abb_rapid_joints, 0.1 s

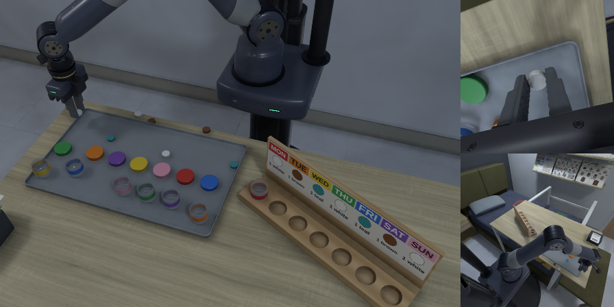R joints 51 51 69 0 60 -141, 405 -418 58, 1 0 -100, -100 0 -1, 21. Torso joints 505. Base. Camera 1118 302 871, -63 -24 -74, -34 94 -1
MoveAbsJ [50.6,50.7,69.1,0.4,59.8,-140.7], vmax, fine, tool0;
g_MoveTo 21.1;
Set_torso [505.0];
Set_base [0.0,0.0,0.0];

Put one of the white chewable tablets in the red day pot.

MoveAbsJ [49.9,48.7,70.0,0.4,60.8,-140.5], vmax, fine, tool0;
g_MoveTo 18.1;
Set_base [0.1,-0.2,0.0];
